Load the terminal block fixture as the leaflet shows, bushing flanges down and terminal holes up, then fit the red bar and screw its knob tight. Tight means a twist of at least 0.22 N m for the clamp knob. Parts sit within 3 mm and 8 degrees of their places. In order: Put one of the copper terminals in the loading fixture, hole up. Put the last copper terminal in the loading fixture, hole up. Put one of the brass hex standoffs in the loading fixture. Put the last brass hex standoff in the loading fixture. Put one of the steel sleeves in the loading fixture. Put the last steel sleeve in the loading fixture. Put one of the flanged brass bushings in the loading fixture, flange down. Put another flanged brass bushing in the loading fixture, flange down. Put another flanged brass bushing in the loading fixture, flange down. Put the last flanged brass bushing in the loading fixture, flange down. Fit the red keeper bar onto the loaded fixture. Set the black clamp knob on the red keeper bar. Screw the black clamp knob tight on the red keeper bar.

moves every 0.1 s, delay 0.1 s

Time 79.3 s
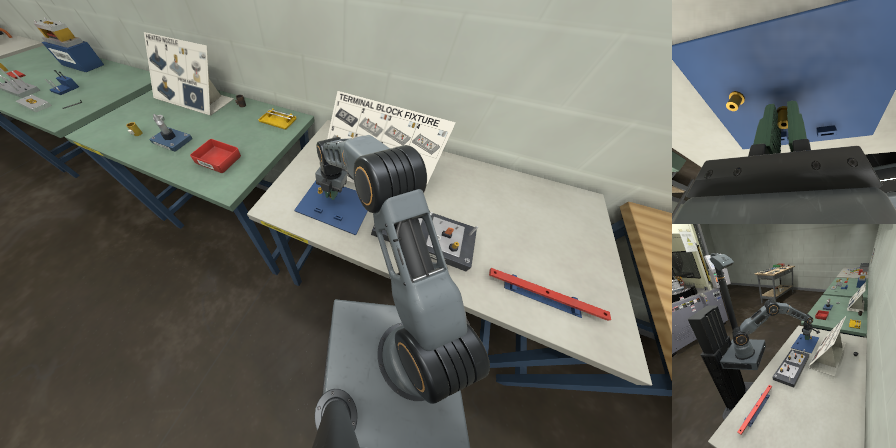C557 R499653391500600501589500455013e524564319

R536462487500500500500
R552481481
R560494479
R562498479
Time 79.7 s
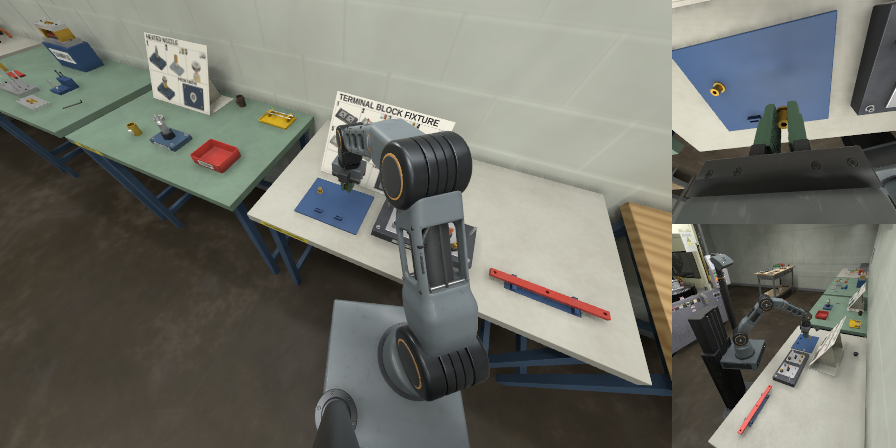C557 R518642384499600501589501455013e534551310

R562500479
R562501478
R563501478
R563500478
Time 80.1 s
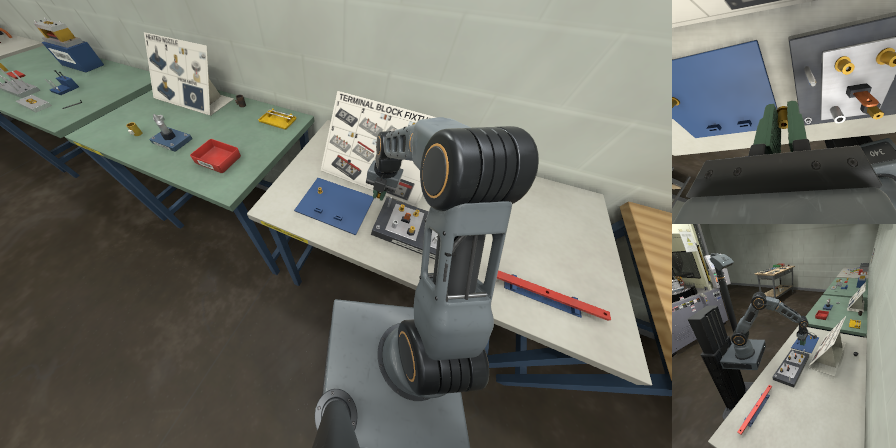C557 R545642374499600501589501455013e545545303

R562500479
R563501478
R563501478
R561501479
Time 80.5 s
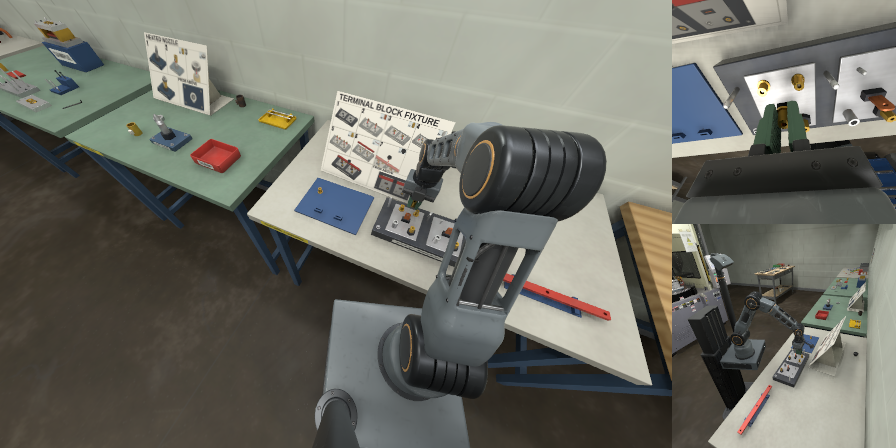C557 R571642365499600501589501455013e554542297

R554505481
R544511485
R526518491
R511522497
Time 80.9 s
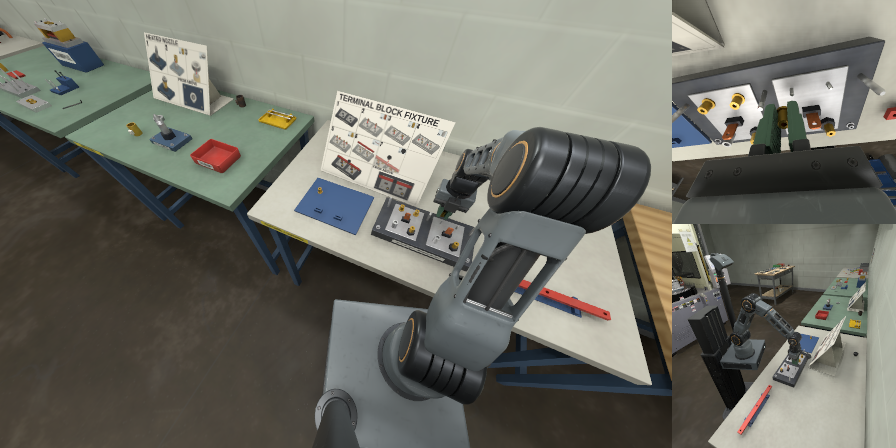C557 R589646358500600501589501455013e561543297

R502515500
hold
R500500500
hold
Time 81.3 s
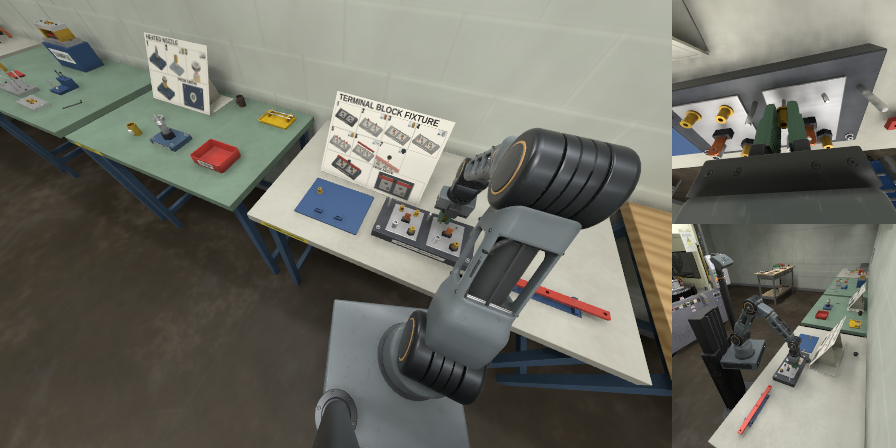C557 R590650358500600501589500455013e562545299

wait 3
R500501500
R501503501
R501505501
R500505501
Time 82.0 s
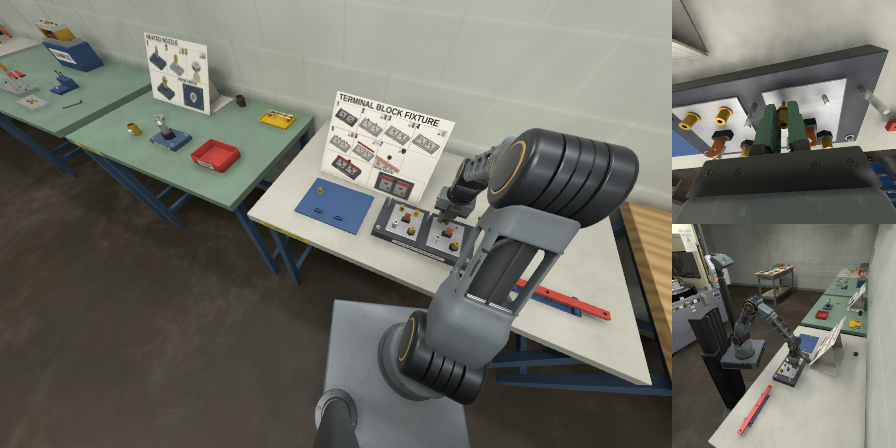C557 R590651358500600501589500455013e563545300

R500505500
R500505500
R500505500
R500505500
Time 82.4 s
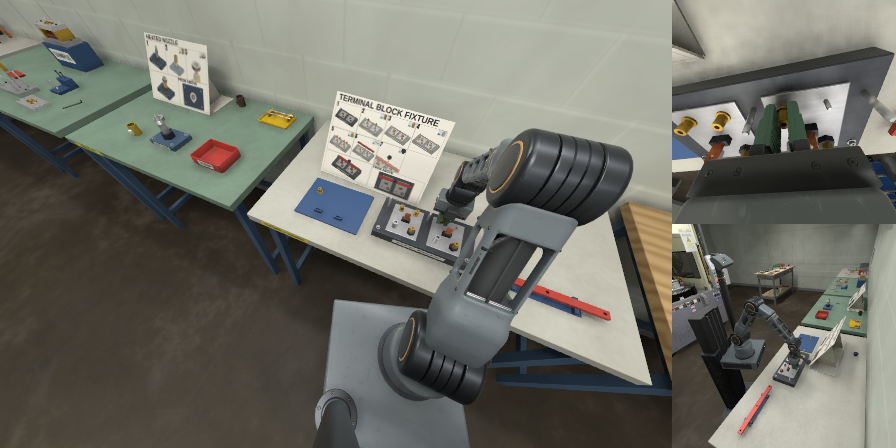C557 R590653358500600501589500455013e563546301

R500505500
R500506500
R500504500
hold
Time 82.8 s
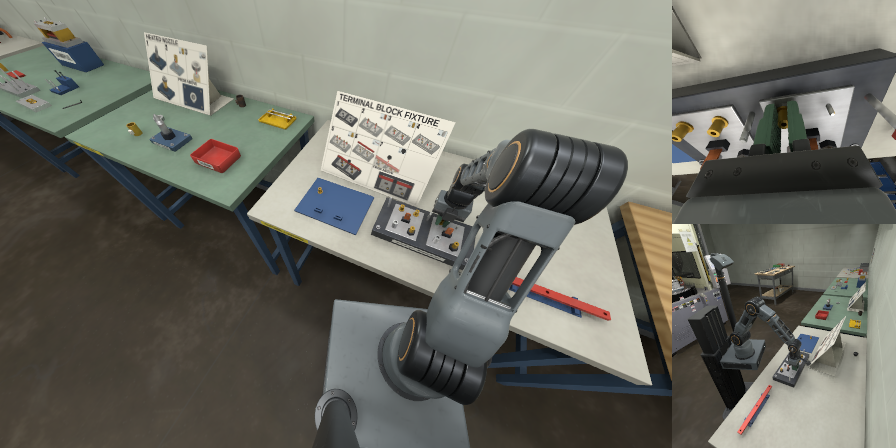C557 R590656358500600501589500455013e564547302

hold
R500501500500500500518
hold
hold
hold
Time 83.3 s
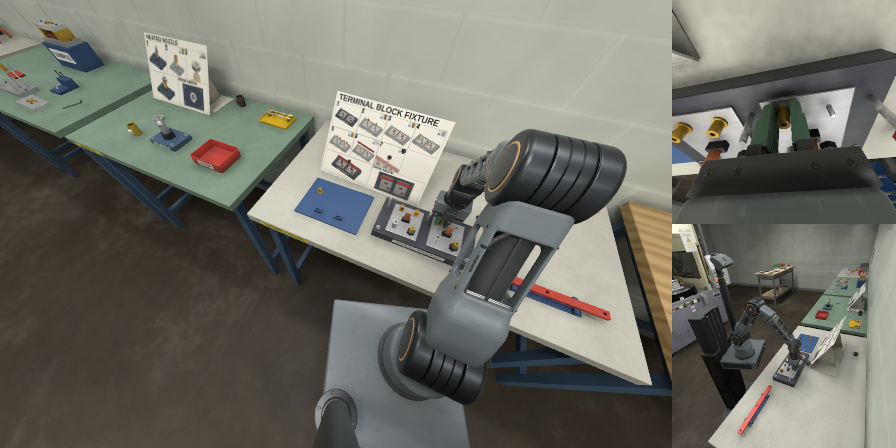C557 R590656358500600501589500455027e564547302

hold
hold
R500493500
R500480500
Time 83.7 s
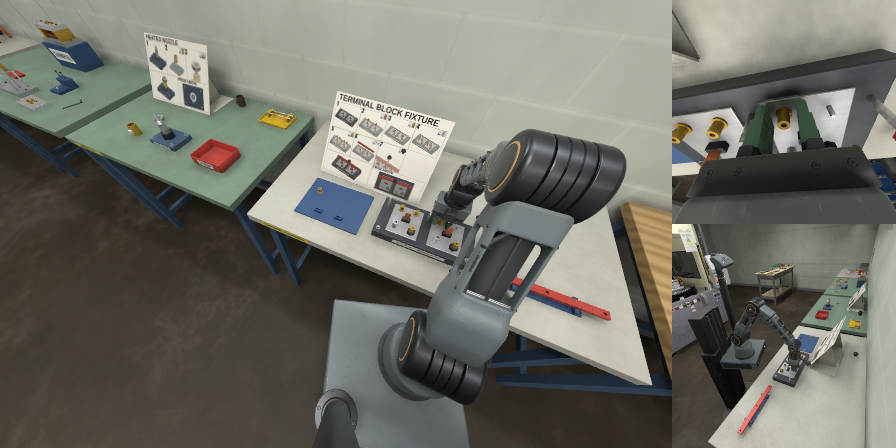C557 R590655358500600501589500455031e564547301

R490472504
R472473511
R457481518
R448490522
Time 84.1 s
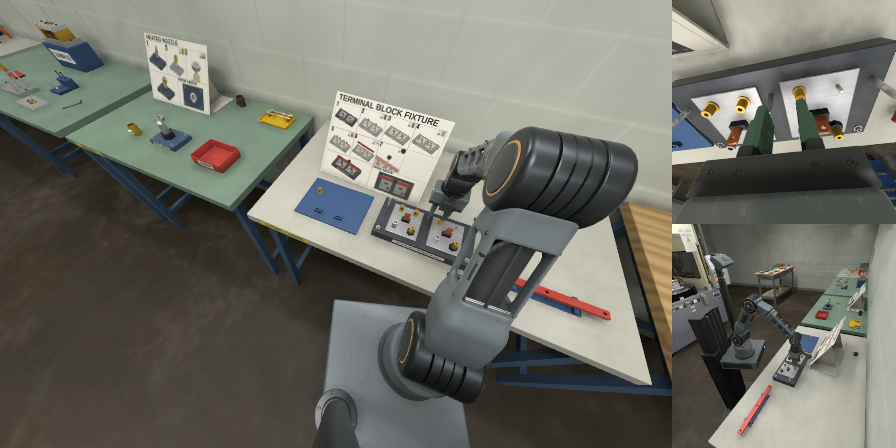C557 R579644363500600501589500455031e557543298

R444498523
R442501523
R442501523
R443500523
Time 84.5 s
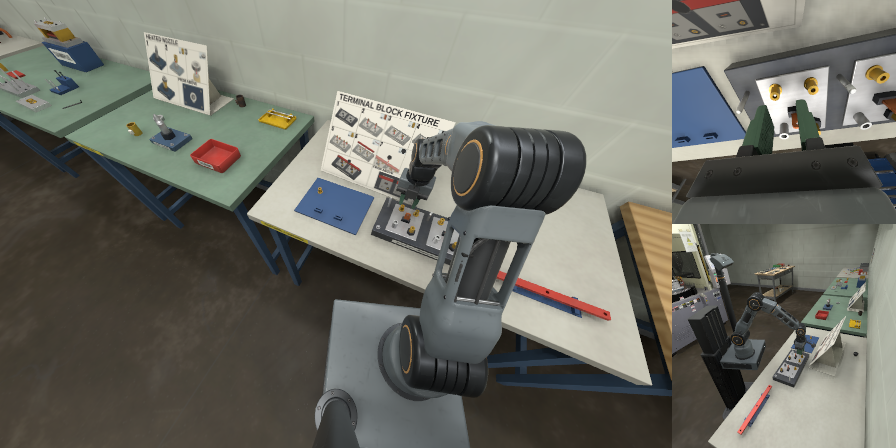C557 R555644373500600501589500455031e548545303

R443500524
R442500524
R442501524
R443501523
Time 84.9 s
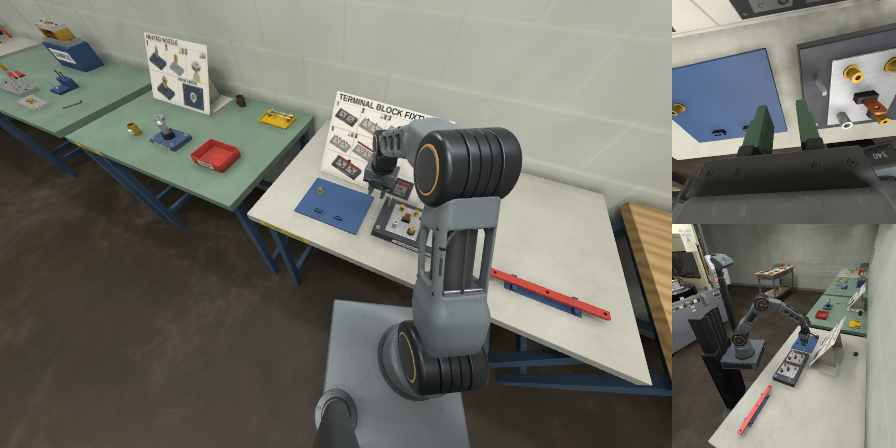C557 R530644383500600500589500455031e539551310

R443500523
R443500524
R443501524
R443501524
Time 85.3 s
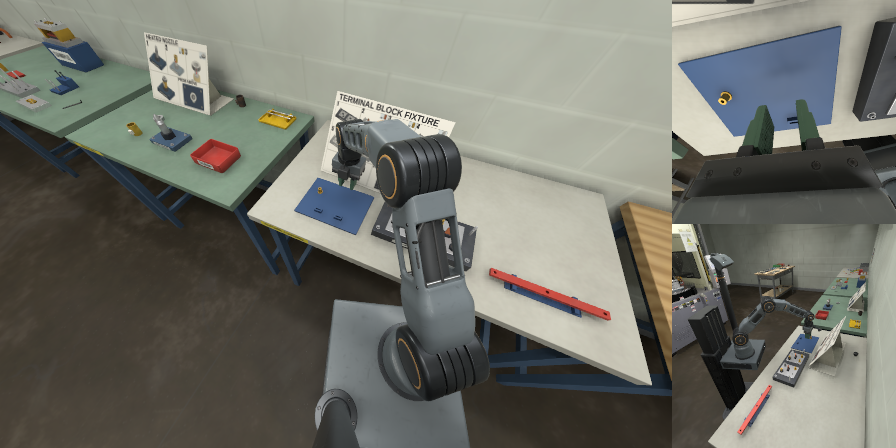C557 R506644394500600500589500455031e527561318

R449506521
R458515517
R471522512
R486525507
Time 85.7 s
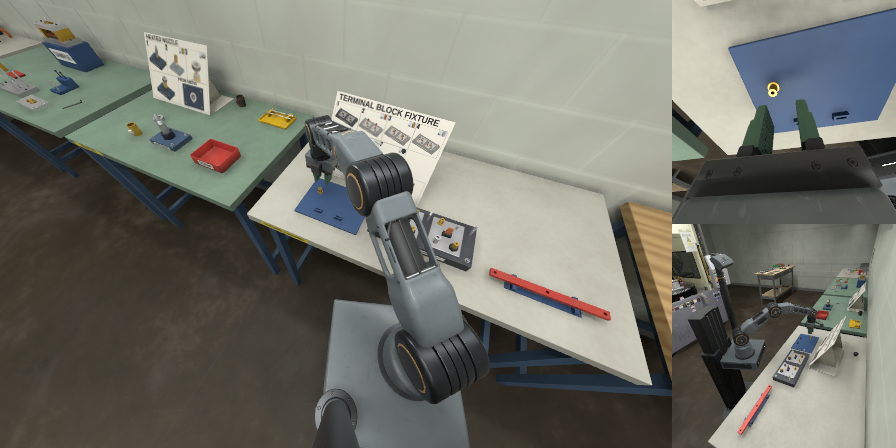C557 R488649401500600500589500455031e518576325

R496520503
R500510501
hold
hold
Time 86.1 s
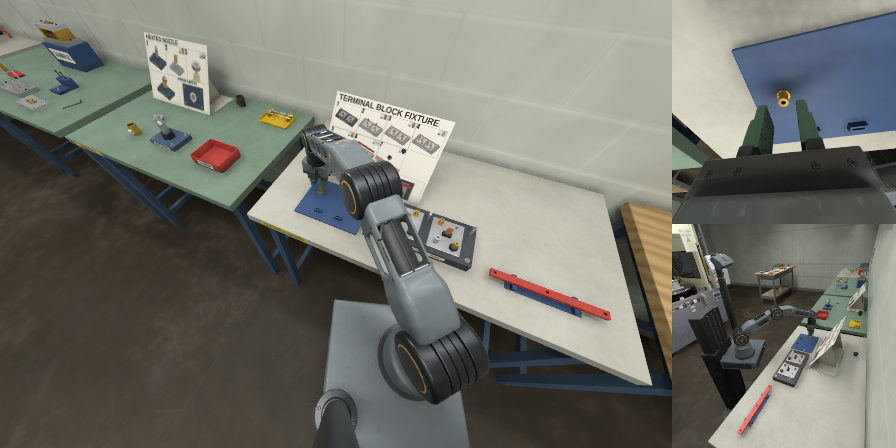C557 R486654402500600501589500455031e517579327

hold
hold
R500510500
R500521500
R499524500
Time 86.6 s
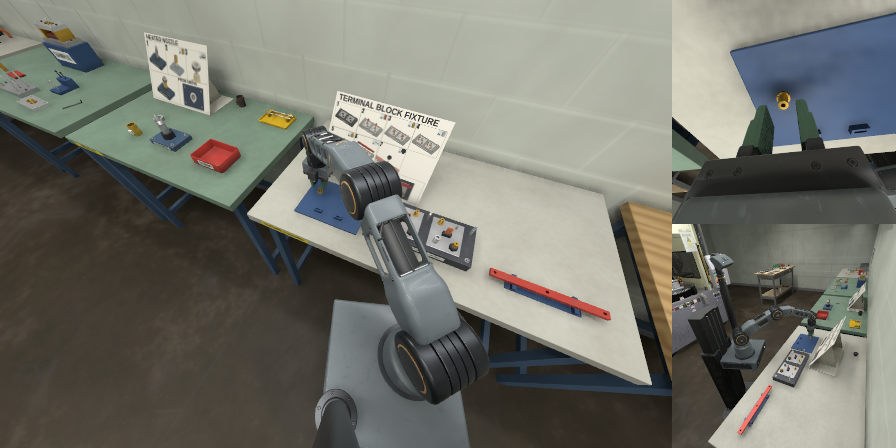C557 R486658402500600501589500455031e517581327

R499520500
R500511500
hold
hold
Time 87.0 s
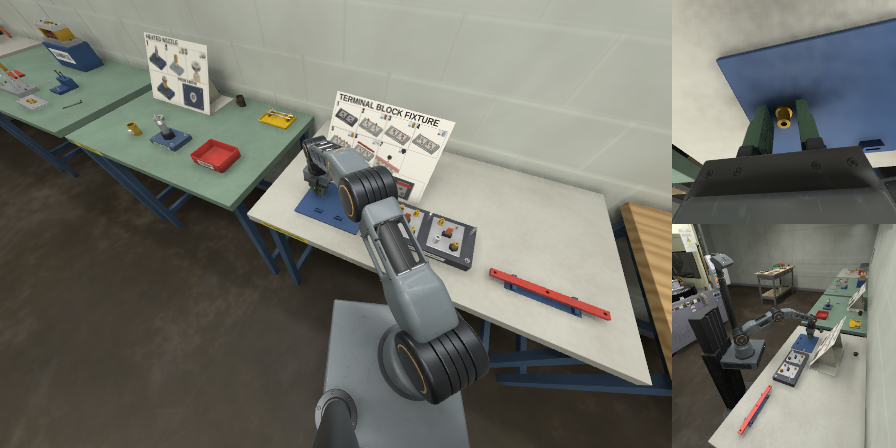C557 R486664402500600501589500455031e516583328

R500500500500500500470
hold
hold
hold
hold
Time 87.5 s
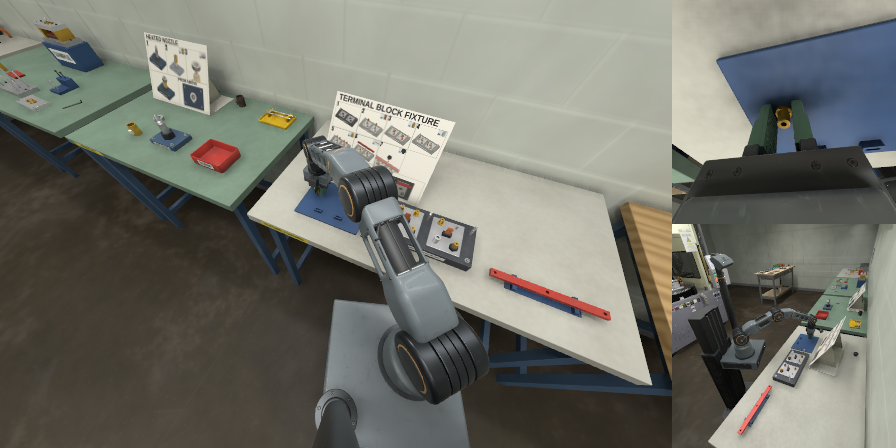C557 R486664402500600501589500455014e516584328

hold
hold
hold
R500486500
R502470499
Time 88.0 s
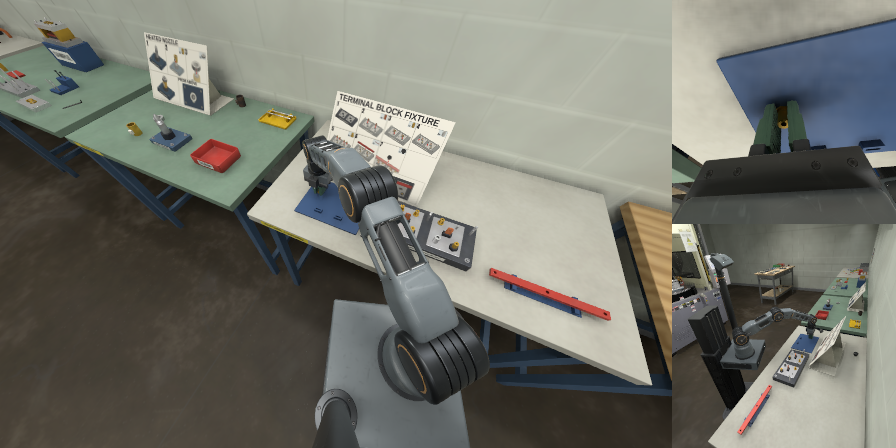C557 R486664402500600500589500455013e517583328

R508455497
R517451493
R534463485
R550480479
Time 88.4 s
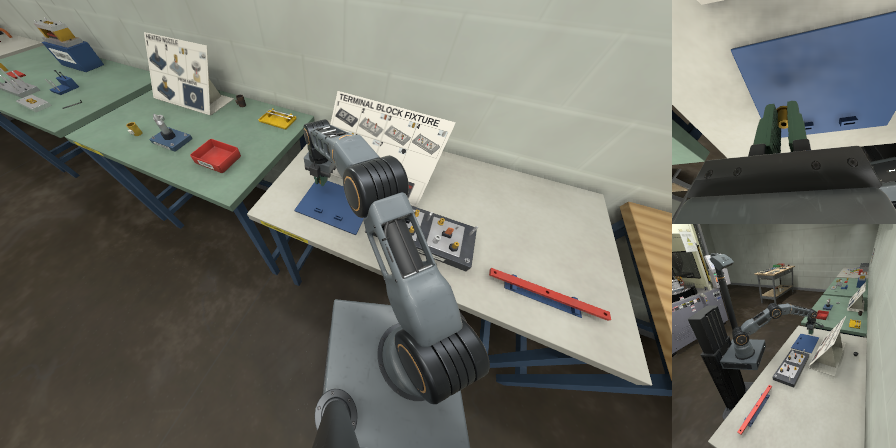C557 R491645400500600501589501455013e522568322

R559493476
R561498475
R561501474
R561501475
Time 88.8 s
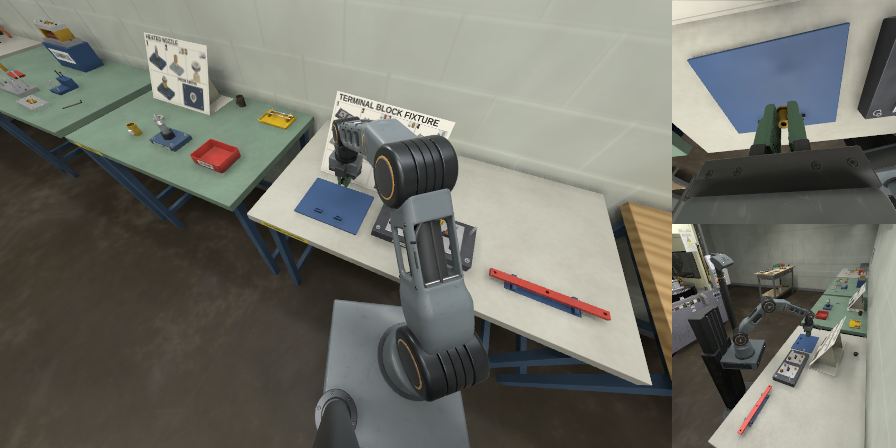C557 R516642389500600501589501455013e534553313

R561501475
R561501475
R561500475
R561500475
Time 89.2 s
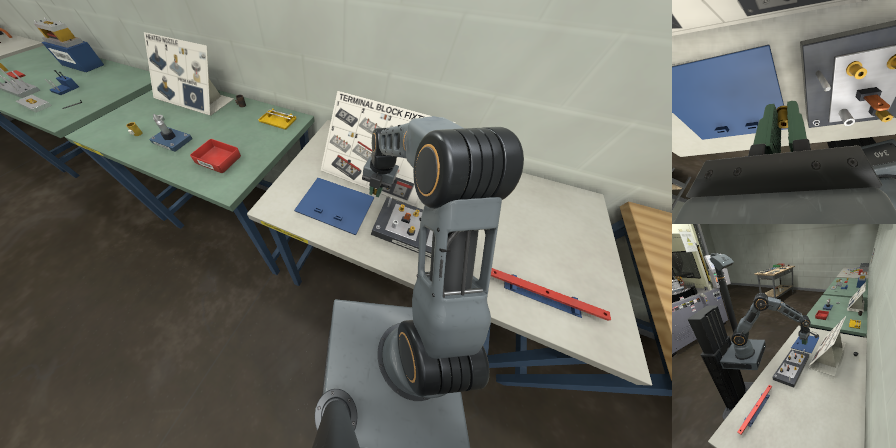C557 R542642378500600501589501455013e545546305

R560501475
R561501475
R561500475
R561500475
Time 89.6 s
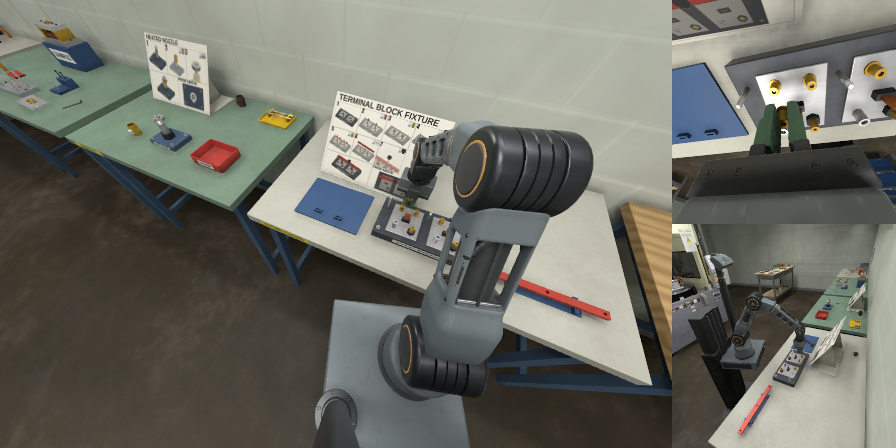C557 R567642367499600501589501455013e554543298

R562500475
R559502476
R552506479
R542511484
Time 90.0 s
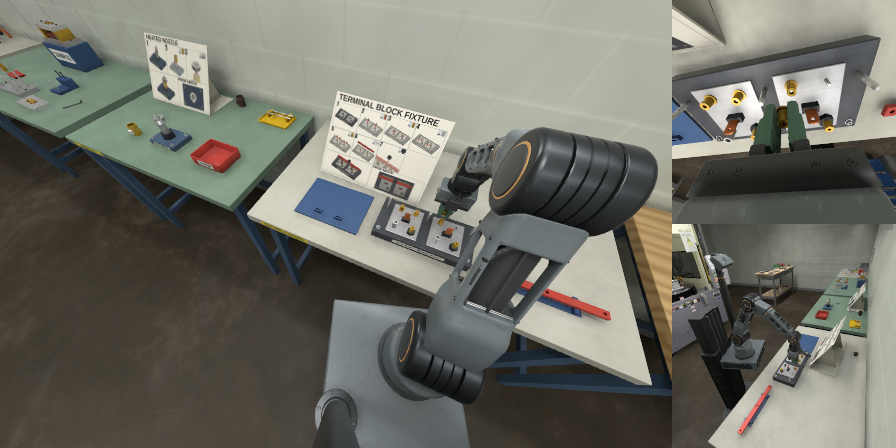C557 R592642356500600501589501455013e563542294

R525517491
R511521497
R502515499
R500506500500500500500
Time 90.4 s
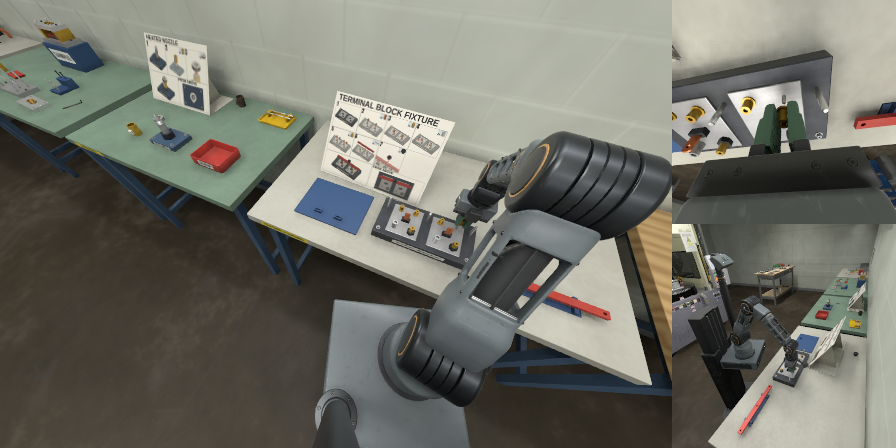C557 R602650352500600501589500455013e567545297

hold
hold
hold
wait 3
R500502501
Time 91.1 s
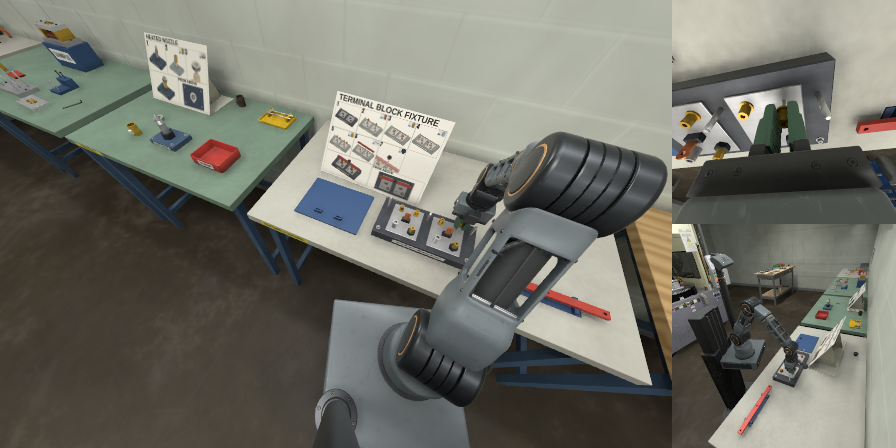C557 R601650352500600501589500455013e567545297

R500504501
R500505501
R500505500
R500505500
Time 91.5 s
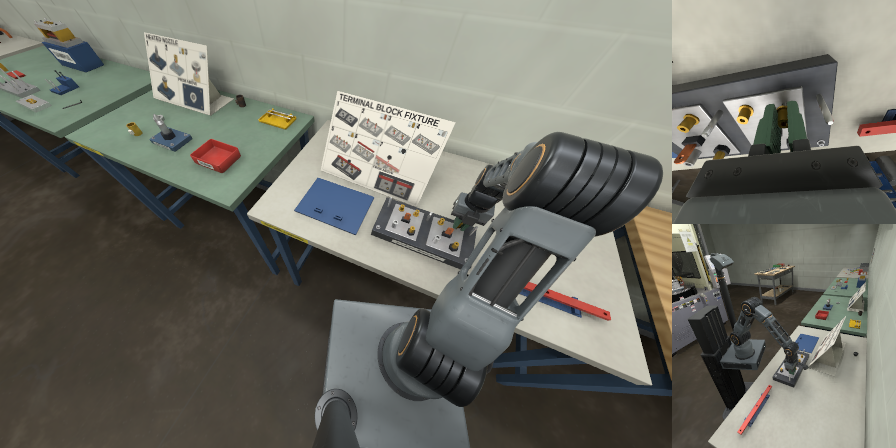C557 R601652352500600501589500455013e568546298

R500506500
R500506500
R500505500
R500505500
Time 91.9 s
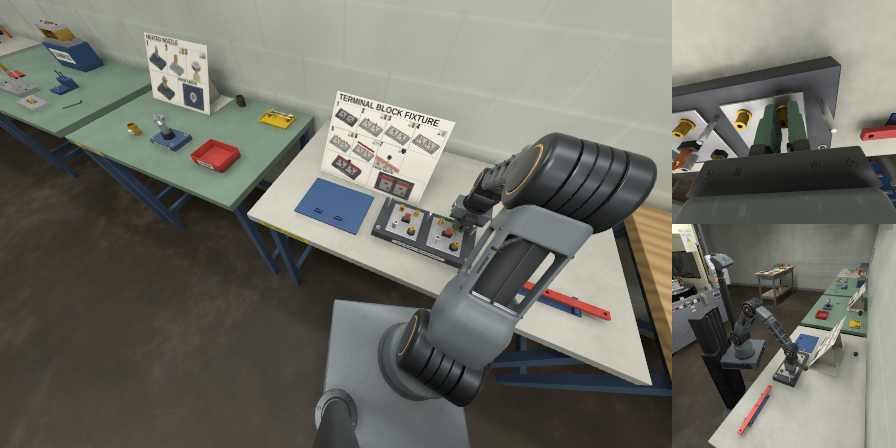C557 R601655352500600501589500455013e569547299

R500504500
hold
hold
R500500500500500500518
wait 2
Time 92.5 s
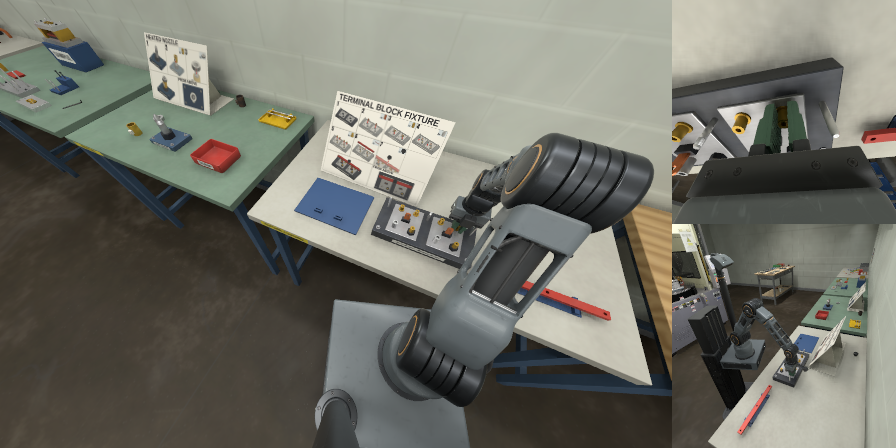C557 R601656352500600501589500455013e569547299

hold
hold
hold
R500498500
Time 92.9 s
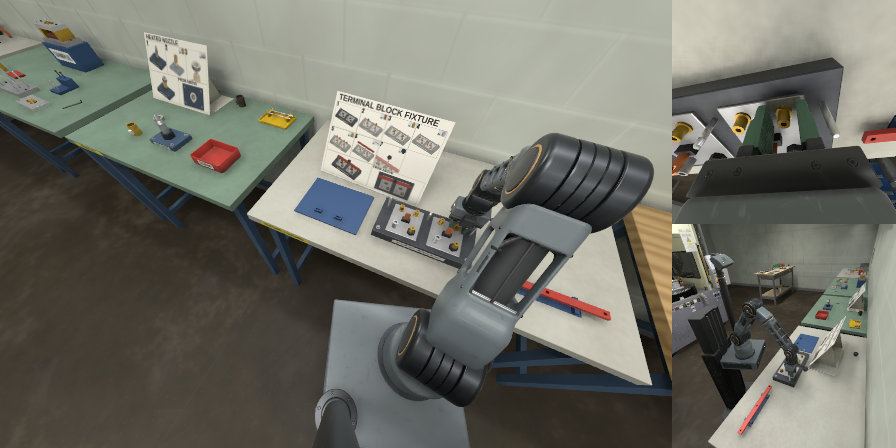C557 R601656352500600501589500455031e569547299

R500487500
R502475498500499500510
R509472490500492500500
R518476481500484500500
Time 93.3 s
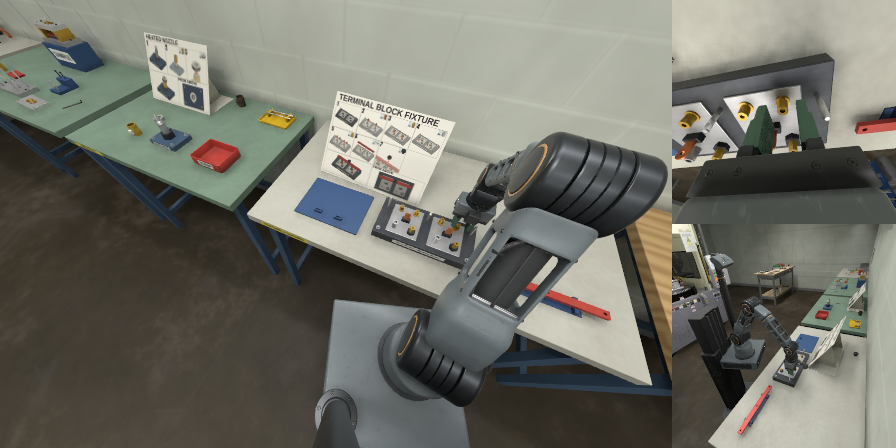C557 R603647351500600501591500459031e567544295

R525486473500478500500
R529495468500474500500
R531500466500472500500
R532500466500471500500
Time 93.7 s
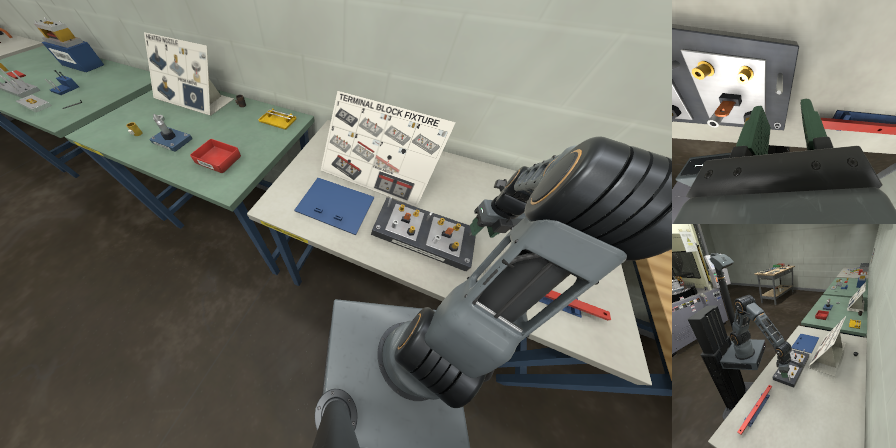C557 R615644338500600501600500495041e569541287

R531500466499471500500
R531501466499471499500
R532501466500471499500
R532500466500471500500
